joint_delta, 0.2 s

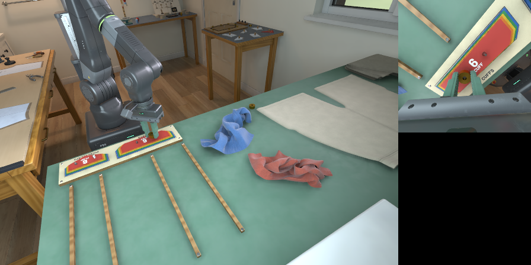R joints -31 23 108 0 49 -106, 406 132 823, 0 0 -100, -68 -74 0, 24. Torso joints 324. Base. Camera 1059 56 1302, -73 30 -61, 43 90 -8

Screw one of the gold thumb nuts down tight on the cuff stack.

R499501499498500767490 B500500500
